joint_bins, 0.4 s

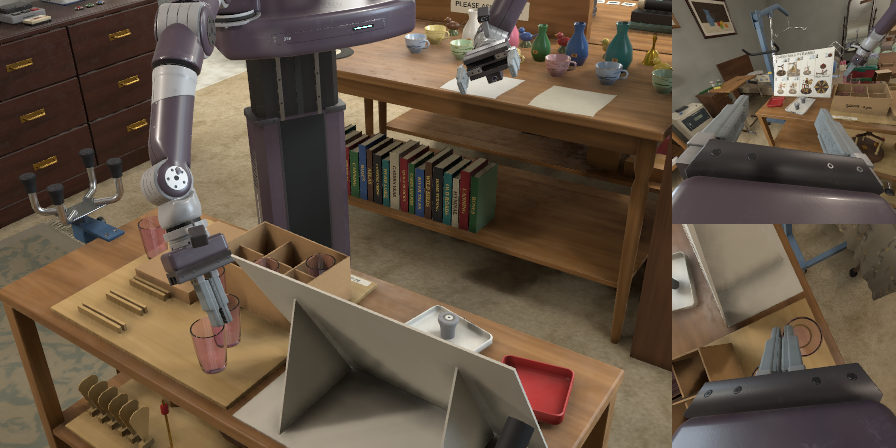R joints 27 91 4 43 48 28 97, 637 -390 109, 48 15 -86, 27 -96 -1, 5. L joints 61 57 34 114 -93 -84 134, 350 251 303, 83 -56 -7, -54 -76 -37, 94. Torso joints 887. Base. Camera 1592 -537 796, -82 30 -49, 37 93 -5

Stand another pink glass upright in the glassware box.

128 57 156 182 156 126 99 5 128 128 128 128 128 128 128 255 128 128 128 128
